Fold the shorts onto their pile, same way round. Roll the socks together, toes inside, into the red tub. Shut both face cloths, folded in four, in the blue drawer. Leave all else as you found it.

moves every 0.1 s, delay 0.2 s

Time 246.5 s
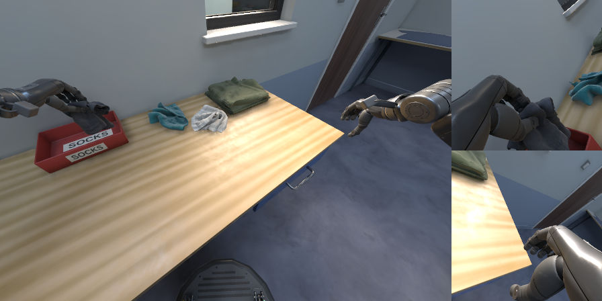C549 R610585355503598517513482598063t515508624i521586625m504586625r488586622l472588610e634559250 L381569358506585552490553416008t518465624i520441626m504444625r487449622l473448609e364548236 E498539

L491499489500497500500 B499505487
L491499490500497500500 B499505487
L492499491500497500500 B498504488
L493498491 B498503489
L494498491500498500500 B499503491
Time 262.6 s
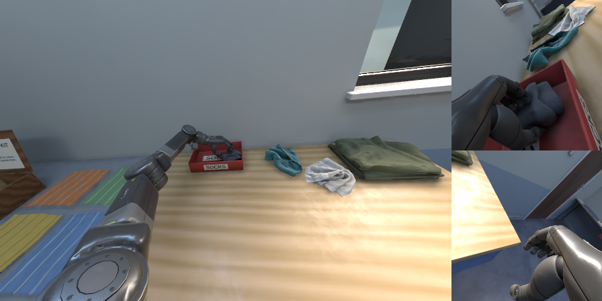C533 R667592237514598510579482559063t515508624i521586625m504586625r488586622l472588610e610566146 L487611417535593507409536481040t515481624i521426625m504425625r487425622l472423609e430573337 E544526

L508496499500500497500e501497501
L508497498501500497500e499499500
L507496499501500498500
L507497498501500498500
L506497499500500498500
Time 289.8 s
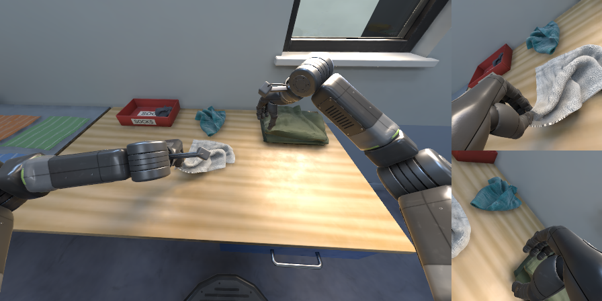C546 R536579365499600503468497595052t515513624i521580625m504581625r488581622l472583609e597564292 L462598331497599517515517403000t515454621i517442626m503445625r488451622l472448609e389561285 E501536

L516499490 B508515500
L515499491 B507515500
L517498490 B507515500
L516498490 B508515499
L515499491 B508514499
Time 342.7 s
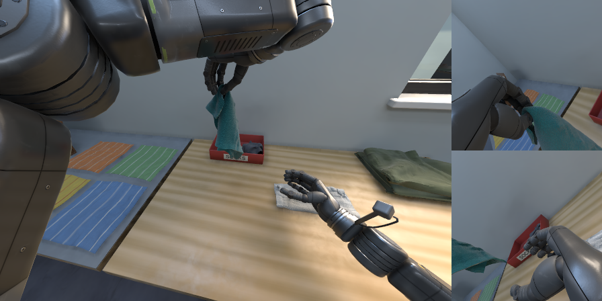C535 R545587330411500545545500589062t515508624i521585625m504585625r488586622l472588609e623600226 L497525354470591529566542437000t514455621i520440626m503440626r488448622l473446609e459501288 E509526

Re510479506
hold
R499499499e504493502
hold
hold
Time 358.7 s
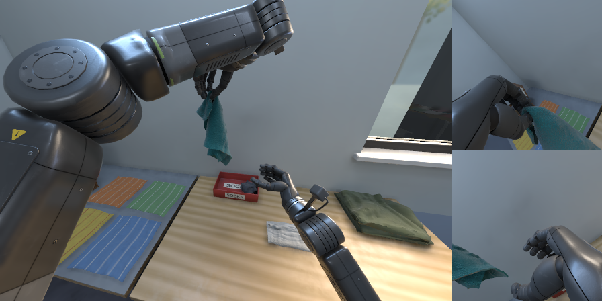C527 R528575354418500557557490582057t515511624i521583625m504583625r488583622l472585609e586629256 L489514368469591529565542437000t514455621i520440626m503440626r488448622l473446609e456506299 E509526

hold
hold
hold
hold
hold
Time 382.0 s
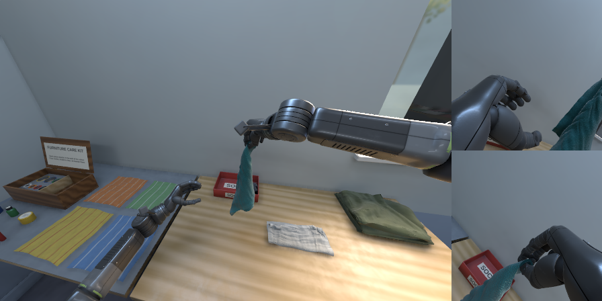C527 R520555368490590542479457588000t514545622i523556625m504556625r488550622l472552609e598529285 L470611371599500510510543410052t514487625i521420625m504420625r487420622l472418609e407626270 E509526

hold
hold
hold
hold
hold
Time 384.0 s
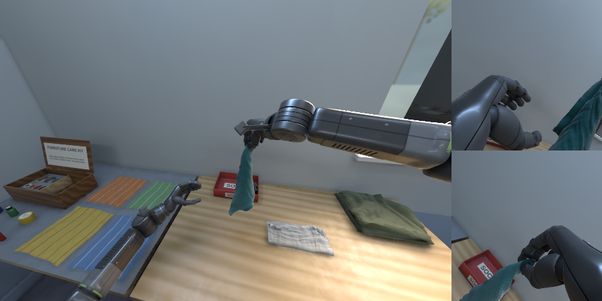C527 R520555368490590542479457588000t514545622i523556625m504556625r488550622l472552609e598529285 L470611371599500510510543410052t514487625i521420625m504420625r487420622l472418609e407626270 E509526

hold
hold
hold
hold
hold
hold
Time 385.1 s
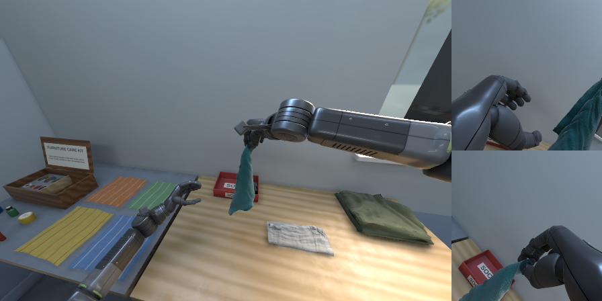C527 R520555368490590541479457588000t514545622i523556625m504556625r488550622l472552609e598529285 L470611371599500510510543410052t514487625i521420625m504420625r487420622l472418609e407626270 E509526

R500499496500488499500
R500499496499488500500
R499498497499488500500
R500499497500488500500
R500499497500488500500
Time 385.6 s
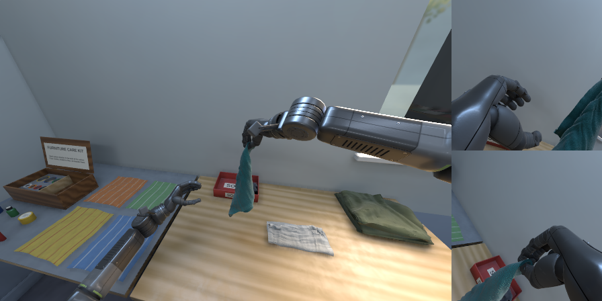C527 R519555367483591538461458582000t514545622i523556625m504556625r488550622l472552609e601530283 L470611371599500510510543410052t514487625i521420625m504420625r487420622l472418609e407626270 E509526

R499499496500488500500
R499498496500488500500
R499498496500488499500
R500499497499488499500
R499499497499488500500
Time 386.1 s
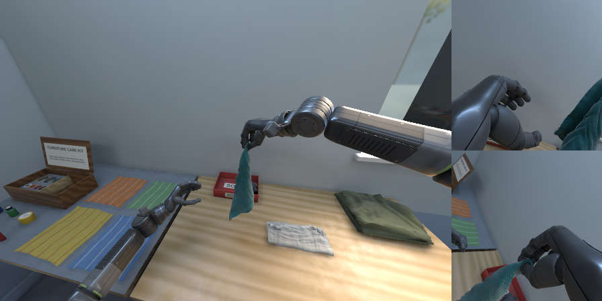C527 R518555365476591533444459572000t514545622i523556625m504556625r488550622l472552609e604534283 L470611371599500510510543410052t514487625i521420625m504420625r487420622l472418609e407626270 E509526

R499499497500488500500
R499499496500488500500
R499499496500488500500
R499499497500488500500
R499499497500488499500
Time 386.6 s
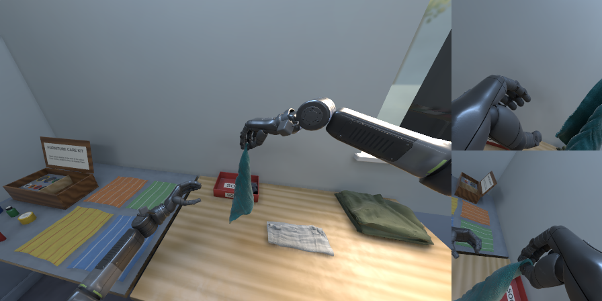C527 R517555364469592526429460558000t514545622i523556625m504556625r488550622l472552609e603542286 L470611371599500510510543410052t514487625i521420625m504420625r487420622l472418609e407626270 E509526

R499499497500488499500
R499499496499488500500
R499499496499488500500e492504506
R499499497500488500500e491502506
R499498497500489499500
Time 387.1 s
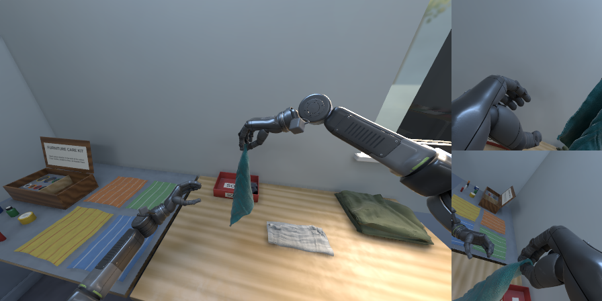C527 R516555363466592519419461543000t514545622i523556625m504556625r488550622l472552609e601546289 L470611371599500510510543410052t514487625i521420625m504420625r487420622l472418609e407626270 E509526

R498499497500488499500
R499499497500488499500
R499499497499488500500
R499498497499489500500
R498499497500489500500
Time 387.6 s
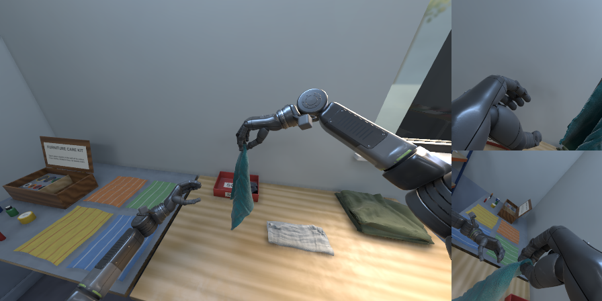C527 R516554362464592511411462525000t514545622i523556625m504556625r488550622l472552609e595547293 L470610371599500510510543410052t514487625i521420625m504420625r487420622l472418609e406625270 E509526

R499499496500488499500
R499499496500489499500
R499499497500493500500
R500499498
hold
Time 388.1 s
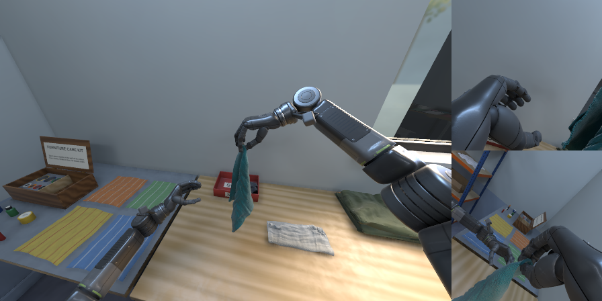C527 R514554360463593503408463506000t514545622i523556625m504556625r488550622l472552609e587548297 L470610371599499510510543410052t514487625i521420625m504420625r487420622l472418609e406625270 E509526

hold
hold
hold
hold
hold
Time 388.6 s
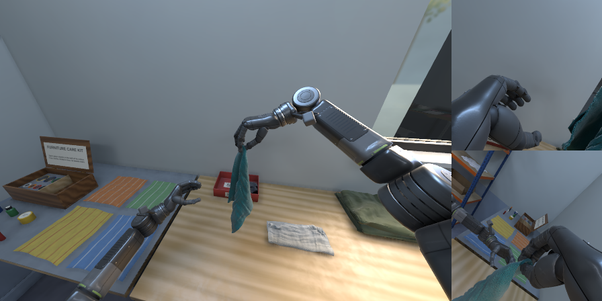C527 R514554360462593503408462506000t514545622i523556625m504556625r488550622l472552609e587548297 L470610371599500510510543410052t514487625i521420625m504420625r487420622l472418609e406625270 E509526

hold
hold
hold
hold
hold
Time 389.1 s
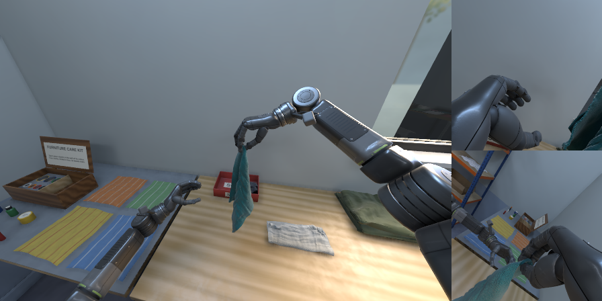C527 R514554360463593503408462506000t514545622i523556625m504556625r488550622l472552609e587548297 L470610371599500510510543410052t514487625i521420625m504420625r487420622l472418609e406625270 E509526

hold
hold
hold
hold
hold
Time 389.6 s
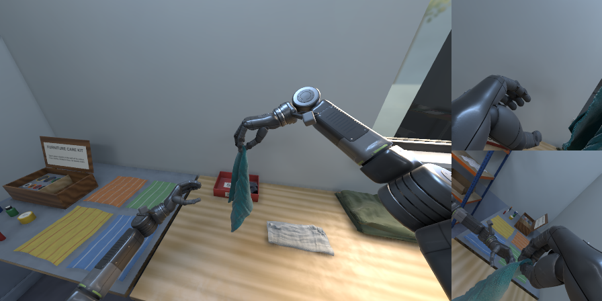C527 R514554360463593503408462506000t514545622i523556625m504556625r488550622l472552609e587548297 L470610371599500510510543410052t514487625i521420625m504420625r487420622l472418609e406625270 E509526

hold
hold
hold
hold
hold
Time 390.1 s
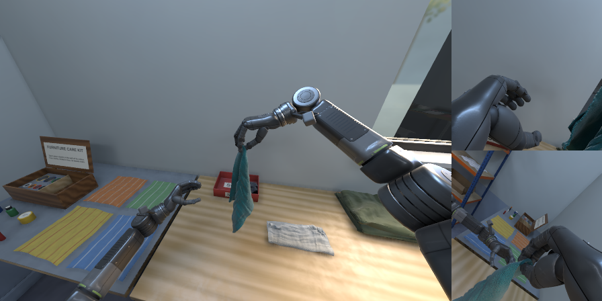C527 R514554360463593503408462506000t514545622i523556625m504556625r488550622l472552609e587548297 L470610371599500510510543410052t514487625i521420625m504420625r487420622l472418609e406625270 E509526

hold
hold
L509500494497497500500t501498500i500501500m500501500r500501500l500501500e504504492
L517500489494494499500t501492500i500507500m500507500r500507500l500506500e507508485
L522500487493492498500t500488500i500512500m500512500r500512500l500512500e505509483
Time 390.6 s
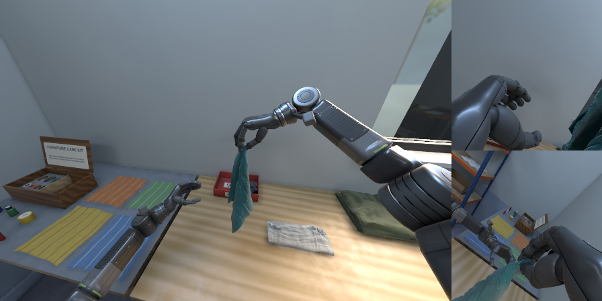C527 R514554360463593503408462506000t514545622i523556625m504556625r488550622l472552609e587548297 L470610371599500511510542410052t514487625i521420625m504420625r487420622l472418609e406625270 E509526

L522500487493492498500t500497500i499501500m500501500r500505500l500505500
L522501487493493498500t501486497i499506499m500503499r500505500l500505500
L522501487493493498500t500498500i500503500m500504500r500503500l500502500
L521501488493493498500t501493499m500504500l500503500
L521501487493493499500t501484496i500510498m500506499
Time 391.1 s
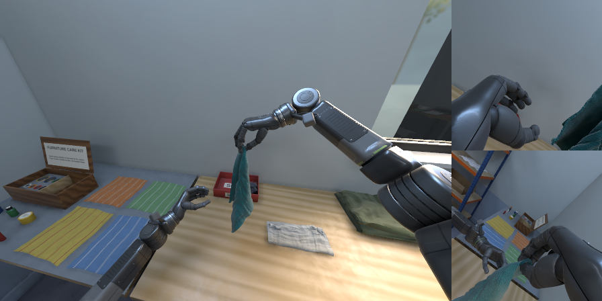C527 R514555360463593503408462506000t514545622i523556625m504556625r488550622l472552609e587548297 L481611366597499524523530407032t515474624i521429625m504427625r487429622l472427609e407629263 E509526

L521500487493493499500t500501500i500501500m500502500
L521500488494493498500t500494498i500504499m500503499
L519500494496496499500t499510503i500496502m500500501
L516499500i500497501
L513499504m500499501
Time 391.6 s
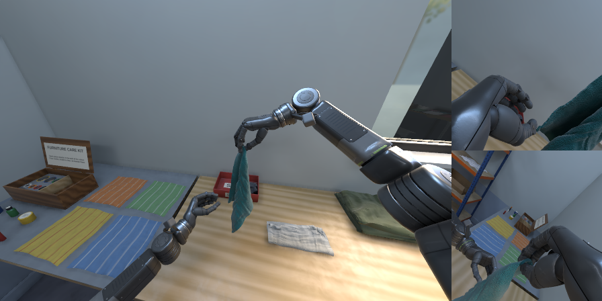C527 R514555360463593503408462506000t514545622i523556625m504556625r488550622l472552609e587548297 L491612361593499536535518408018t516467622i521435624m504433624r487432622l472429609e406629262 E509526

L513499504500500500500
L513499504t500501500
L513498504
L514499503
L514498504
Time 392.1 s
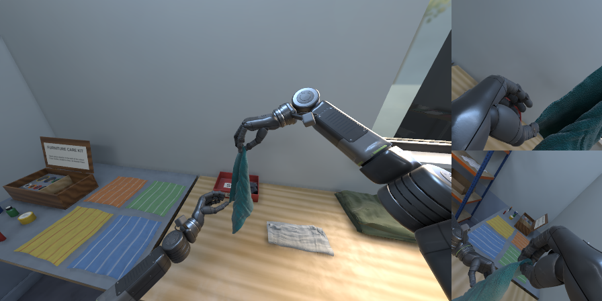C527 R514555360463593503408462506000t514545622i523556625m504556625r488550622l472552609e587548297 L498612363593500536536517408027t515474625i521432626m504432625r487432622l472429609e410629266 E509526

L513499504
L512499504
L508498502
hold
hold
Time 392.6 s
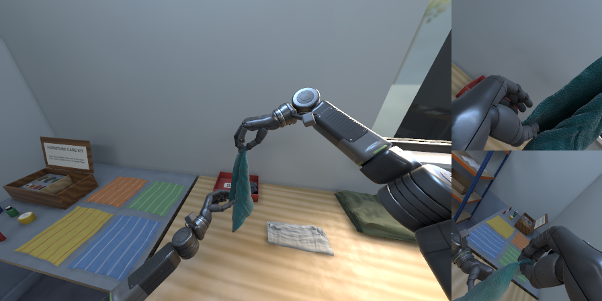C527 R514555360462593503408462506000t514545622i523556625m504556625r488550622l472552609e586548297 L504612365593499536536517408027t515474625i521432626m504432625r487432622l472429609e415630270 E509526

hold
hold
L500499499
L499500499
hold
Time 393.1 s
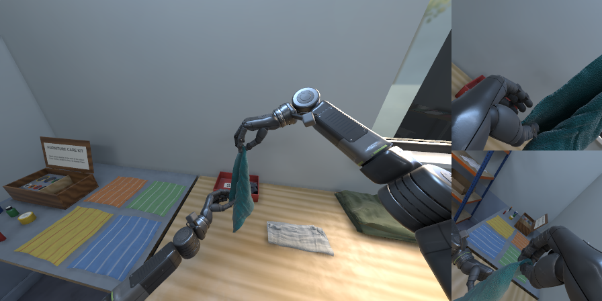C527 R514555360462593503408462506000t514545622i523556625m504556625r488550622l472552609e587548297 L505612365593500536536517408027t515474625i521432626m504432625r487432622l472429609e415630271 E509526

hold
hold
hold
hold
hold
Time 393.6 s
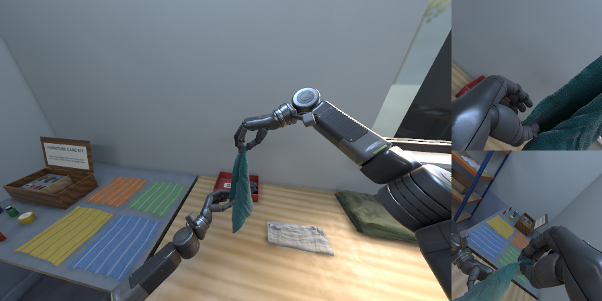C527 R514555360462593503408462506000t514545622i523556625m504556625r488550622l472552609e587548297 L504612365593500536536517408027t515474625i521432626m504432625r487432622l472429609e415630271 E509526

hold
L500499498t500497500i500501500m500501500r500504500l500505500e503502497
L501499498t501492498i500504499m500502499r500506500l500507500
L502499497t500496500i500505500m500504500r500504500l500504500
Lt501492498i500505499m500503499r500504500l500504500
L501499498t499502500i500501500m500501500r500502500l500502500
L501499498t499498500i500504500m500505500r500504500l500504500
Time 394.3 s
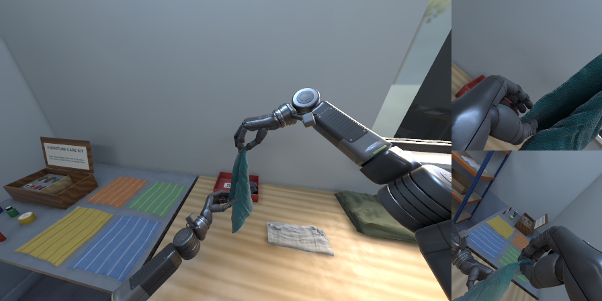C527 R514555360462593503408462506000t514545622i523556625m504556625r488550622l472552609e587548297 L505613365593500536535517408018t515469624i521436625m504435625r487437622l472435609e416631270 E509526

L502499497t499500501m500504501
L502499497m500504500r500504500l500504500
L502499497t500497500i500504500m500505500
Lt500496500i500504500m500505500r500505500l500505500
L502499498t500496500i500505500m500505500r500506500l501506500
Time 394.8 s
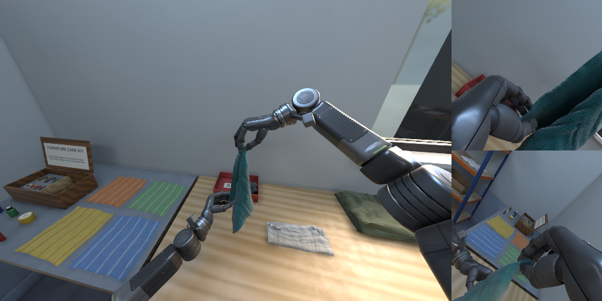C527 R514555360462593503408462506000t514545622i523556625m504556625r488550622l472552609e587548297 L505613364593500536536517408012t515467624i521440625m504440625r487442622l472440609e416631270 E509526

L502499498t500496500i500505500m500505500r500506500l501506500
Lt500496500i500505500m500505500r500506499l500506500
Lt500496500i500505500m500505500r500506499l500506500
Lt500494500i500506499m500506500
Lt500496499i500507498m500506499r500502500
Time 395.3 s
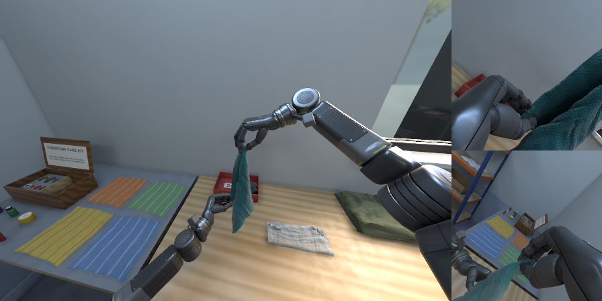C527 R514555360462593503408462506000t514545622i523556625m504556625r488550622l472552609e587548297 L506613364593500536536517408002t515463625i521446626m504447626r487450622l472448610e417631269 E509526

Lt502482494i499511496m500506497
Lt503469487i498518493m501510494
Lt505460480i497522490m501512493
hold
Li501522490
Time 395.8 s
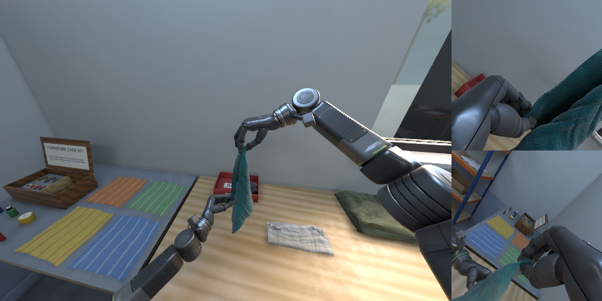C527 R514555360462593503408462506000t514545622i523556625m504556625r488550622l472552609e587548297 L506613364593500536536517408000t513463625i518448626m504449626r487453621l473451610e417631269 E509526

Lt506460480m503512494
Li498523489
hold
Li497523489
hold
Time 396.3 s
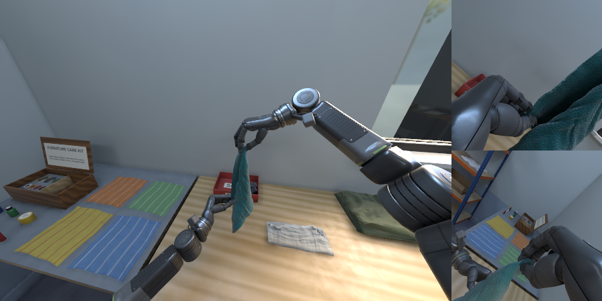C527 R514555360462593503408462506000t514545622i523556625m504556625r488550622l472552609e587548297 L506613364593500536536517408000t516462625i521448626m502452625r487453621l473451610e417631269 E509526

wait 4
L499499499
R502503499500500499500 L493499502502505500500
R504507499 L486500505504510501500
R505510499500500499500 L481500507505512501500
R505510499500500499500 L481500506505512501500
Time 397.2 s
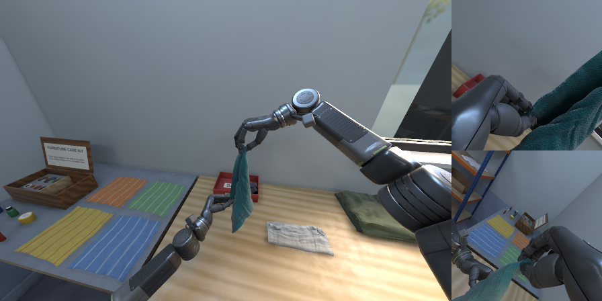C527 R515556360463593503407463506000t514545622i523556625m504556625r488550622l472552609e587549297 L503613365595499530529520407000t516462625i521448626m502452625r487453621l473451610e415630270 E509526

R505510499500500499500 L483500505505512501500
R505509499500500499500 L484499505505512501500
R505509499500500499500 L485499505505512501500
R505509499500500498500 L486499505505512501500
R505509499 L487498504505512500500
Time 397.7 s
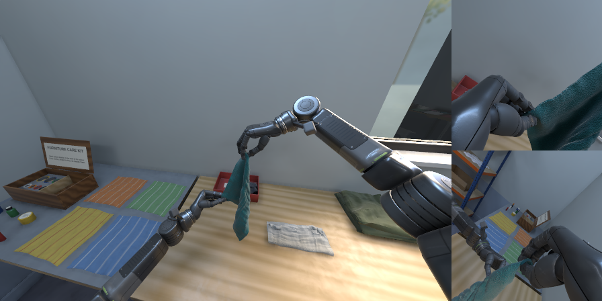C527 R517561361465594503407465507000t514545622i523556625m504556625r488550622l472552609e589551297 L496613367599499511511528405000t516462625i521448626m502453625r487453621l473451610e413629271 E509526

R505507499500500499500 L487498503505512501500
R505507498 L488497502505507506500
R505506498500500499500 L489495501505502512500e478482511
R504506498 L490494500504500515500
R504506498500500499500 L490492500504500515500
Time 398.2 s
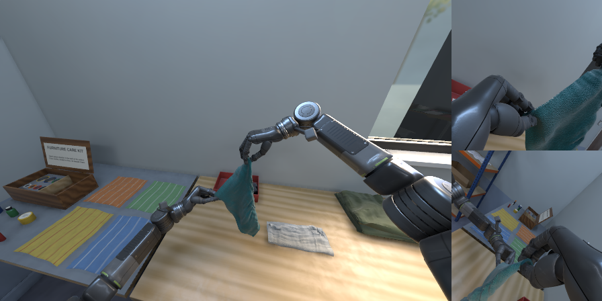C527 R520566361467594503406467507000t514545622i523556625m504556625r488550622l472552609e590554296 L489613368600505494493536407000t516462625i521448626m502453625r487453621l473451610e412625277 E509526

R505506498500500499500 L491492500504499515500
R506506499500500499500 L492491499505499515500
R506506499500500499500 L493490499505500515500
R505505498500500499500 L493489499505500515500
R505505498 L493488499505499515500
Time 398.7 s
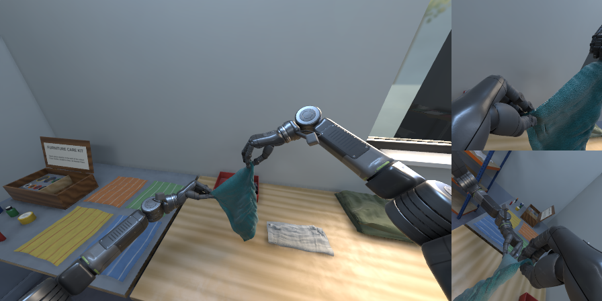C527 R522570361468595503405468507000t514545622i523556625m504556625r488550622l472552609e592555295 L484611369595531496483540410000t516462625i521448626m502453625r487453621l473451610e399613281 E509526

R505505498500500499500 L493488499505499515500
R504505498e503499498 L494488499504499515500
R504505498500500499500 L494488499504499515500
R505506499500500499500 L495487499505499515500e487466508
R505506499500500499500 L496488498505500515500e490469507
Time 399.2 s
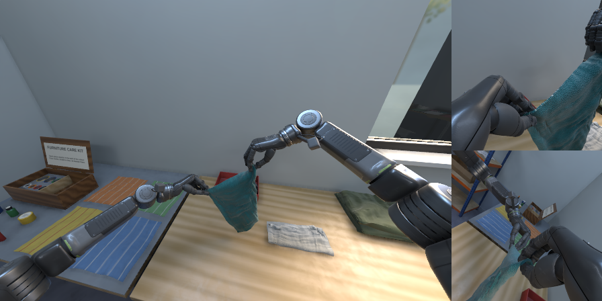C527 R524573360470595502405470507000t514545622i523556625m504556625r488550622l472552609e594557295 L480607369583555501474541413000t516462625i521448626m502453625r487453621l473451610e389598284 E509526

R504507499500500499500 L496488498504500515500
R504507499 L497489498504499515500
R503507499500500499500 L497489498504499515500
R503507499 L498489498503499514500
R503507498500500499500 L498488499502498514500
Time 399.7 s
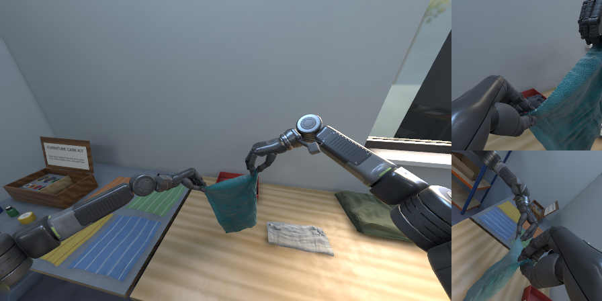C527 R526577361472596502404472507000t514545622i523556625m504556625r488550622l472552609e595558294 L476602369566575507464540415000t516462625i521447626m502452625r487453621l473451610e384583287 E509526

R503508498500500499500 L498488499502498515500
R503508499 L499488499502498515500
R503509499500499499500 L499488498502498514500
R503509499 L499488498502498514500
R502510499500500499500 L499488498502498515500
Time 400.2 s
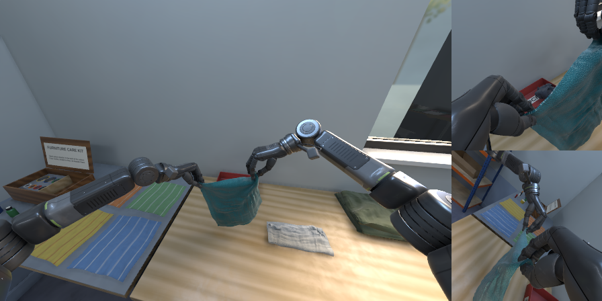C527 R527582361473596502404473507000t514545622i523556625m504556625r488550622l472552609e595560294 L474597370545589512458533416000t515461625i521447626m502452626r487453621l473451610e384576291 E509526

R502510499 L500488498503498515500
R502509498500500499500 L501488498503498514500
R502509498500500498500 L501488498502498514500
R502509499 L500488498502498513500
R501506499 L501492498501498509500
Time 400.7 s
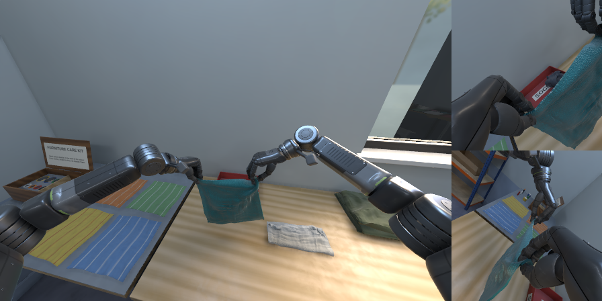C527 R528587361475597502403475507000t514545622i523556625m504556625r488550622l472552609e596562294 L472592370521596517454525415000t515461625i521447626m502452626r487453621l473451610e388572296 E509526

L501496499
hold
hold
hold
hold
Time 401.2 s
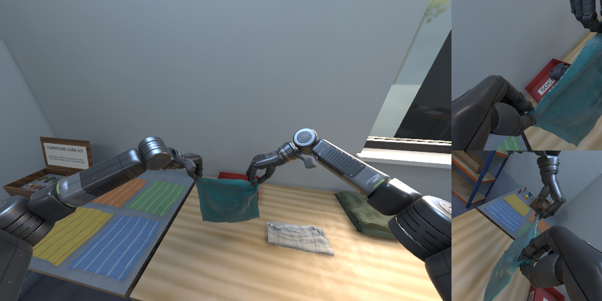C527 R528590361476597502403476507000t514545622i523556625m504556625r488550622l472552609e596564293 L472590370510598518453521414000t515461625i521447626m502452626r487453621l473451610e391569299 E509526

hold
L501499498
hold
hold
L501499499
